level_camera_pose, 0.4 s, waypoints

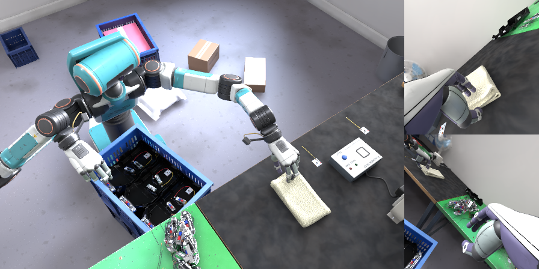R -343 899 505, 18 97 -16, 72 -24 -65, 28, tips 15 26 121, 24 69 123, 7 69 122, -9 31 78, -18 32 70. L 257 1035 570, 20 94 -28, -53 34 78, 35, tips 16 -23 122, 24 -73 123, 6 -73 123, -9 -31 78, -19 -32 70. Camera 1819, -3 81 59, 100 4 0
R414725376518597484572476435028t500500500i500500500m500500500r500500500l500500500 L564759393520594472447534578035t500500500i500500500m500500500r500500500l500500500

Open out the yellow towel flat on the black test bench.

R413725376519597483573474436030t501497501i500501500m499501501l501501500 L565760393520594472447534578035l501499500
